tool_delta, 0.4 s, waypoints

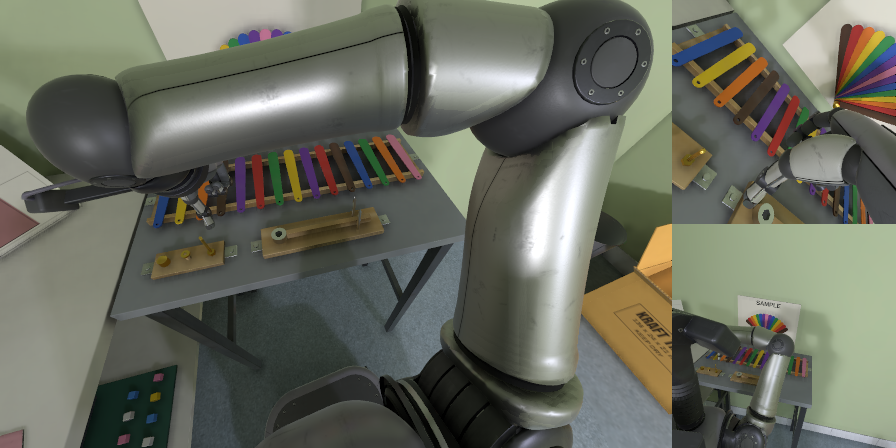R -182 268 241, 0 100 0, -16 0 99, 32, tips 16 9 104, 13 69 93, 5 37 62, -8 34 55. Base. Camera 390, 0 79 61, 100 0 0

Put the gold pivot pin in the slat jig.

R520490516500500501494t497503487i501490498m500500500r500499501 B500500500
